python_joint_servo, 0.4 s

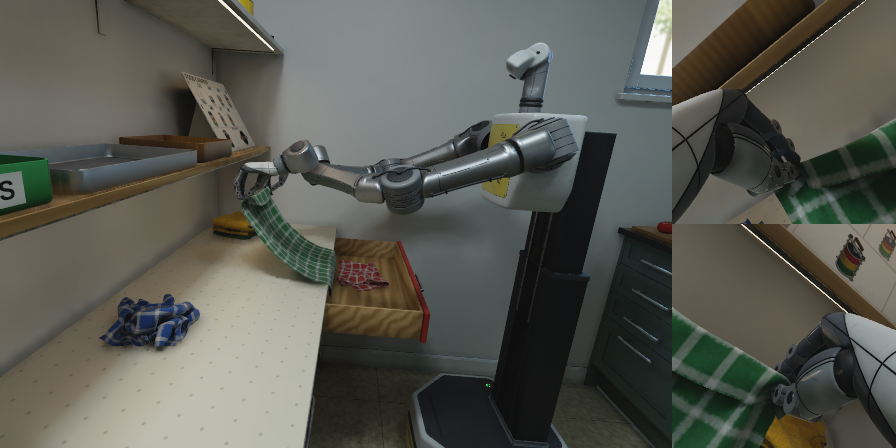R joints 55 31 -45 69 9 -51 58, 903 -211 1044, 43 -3 -90, 90 -6 43, 0, tips 18 46 133, 25 57 136, 7 56 135, -11 51 131. L joints 66 18 -50 57 9 -52 60, 924 64 1072, 42 0 -91, -91 0 -42, 0, tips 18 -45 134, 25 -57 136, 7 -56 136, -11 -51 131. Torso joints 800. Base. Camera 597 1216 1313, 2 -96 -26, -100 -4 7
right.servo_j([0.962, 0.538, -0.794, 1.209, 0.157, -0.892, 1.019])
right.gripper.move(0.000)
right.move_thumb(0.018, 0.046, 0.133)
right.move_index(0.025, 0.057, 0.136)
right.move_middle(0.007, 0.056, 0.135)
right.move_ring(-0.011, 0.051, 0.131)
left.servo_j([1.145, 0.308, -0.873, 0.991, 0.158, -0.907, 1.055])
left.gripper.move(0.000)
left.move_thumb(0.018, -0.045, 0.134)
left.move_index(0.025, -0.057, 0.136)
left.move_middle(0.007, -0.056, 0.136)
left.move_ring(-0.011, -0.051, 0.131)
torso.move(0.800)
base.move(0.000, 0.000, 0.000)

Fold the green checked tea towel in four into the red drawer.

right.servo_j([0.960, 0.533, -0.794, 1.199, 0.163, -0.888, 1.018])
right.move_thumb(0.022, 0.079, 0.115)
right.move_index(0.020, 0.034, 0.124)
right.move_middle(0.005, 0.045, 0.130)
left.servo_j([1.141, 0.306, -0.874, 0.989, 0.162, -0.910, 1.051])
left.move_thumb(0.019, -0.054, 0.131)
left.move_index(0.024, -0.051, 0.133)
left.move_middle(0.007, -0.054, 0.134)
